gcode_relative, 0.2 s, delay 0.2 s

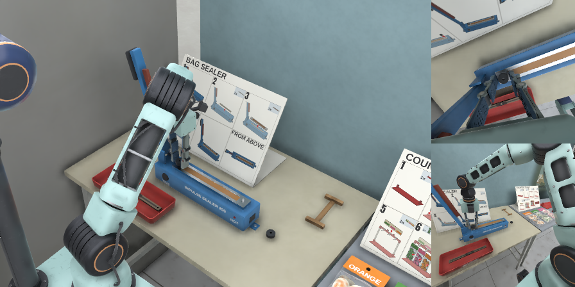R 506 172 98, 0 0 -100, -16 -99 0, 34. Base. Camera -425 -657 1143, 63 47 -62, 61 -80 1

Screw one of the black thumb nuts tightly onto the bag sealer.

G91 G1 X0.0 Y0.0 Z0.0 A0.0 B0.0 C0.3 S17.7
